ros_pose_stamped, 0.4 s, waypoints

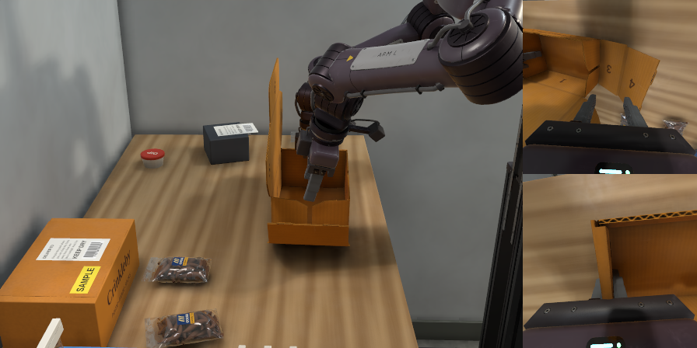R 367 -224 811, 0 0 -100, 5 100 0, 9. L 381 138 966, 21 -28 -94, 2 96 -28, 50. Base. Camera 408 1242 1501, 5 -90 -42, -100 -5 -2
right_pose: {position: {x: 0.3669, y: -0.2240, z: 0.8114}, orientation: {x: 0.023, y: 1.000, z: 0.001, w: 0.000}}
right_gripper: {position: 0.0093}
left_pose: {position: {x: 0.3811, y: 0.1381, z: 0.9657}, orientation: {x: -0.006, y: 0.984, z: -0.143, w: 0.107}}
left_gripper: {position: 0.0504}
base: {forward: 0.0000, left: 0.0000, turn_left: 0.000}

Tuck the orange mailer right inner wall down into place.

right_pose: {position: {x: 0.3671, y: -0.2236, z: 0.8109}, orientation: {x: 0.024, y: 1.000, z: -0.001, w: 0.000}}
right_gripper: {position: 0.0083}
left_pose: {position: {x: 0.3850, y: 0.2398, z: 0.9335}, orientation: {x: 0.010, y: 0.987, z: -0.107, w: 0.123}}
left_gripper: {position: 0.0604}
base: {forward: 0.0002, left: 0.0000, turn_left: 0.001}
